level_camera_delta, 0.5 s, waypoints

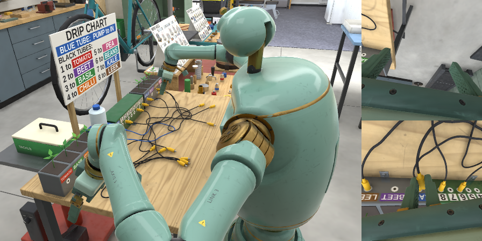R -107 598 1364, -32 95 -3, 5 -2 -100, 13. L -241 526 540, -40 90 14, -31 1 -95, 110. Base. Camera 692, -1 49 87, 100 2 0

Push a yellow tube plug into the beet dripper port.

R479539567501541500487 L500500500 B500500500
